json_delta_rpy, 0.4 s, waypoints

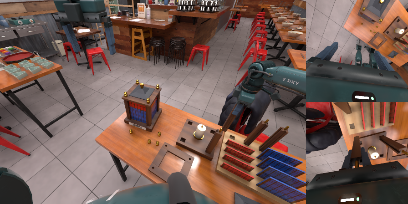R 591 -299 222, 0 0 -100, -93 36 0, 24. L 476 263 510, 0 0 -100, 0 -100 0, 110. Base. Camera 112 14 646, 74 13 -66, 17 -99 0

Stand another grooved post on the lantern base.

{"right": {"position": {"x": 6.0, "y": 43.8, "z": -17.9}, "rotation": {"roll": 0.5, "pitch": 0.1, "yaw": 1.5}, "grip": 0.00}, "base": {"forward": -0.2, "left": -0.1, "turn_left": 0.0}}
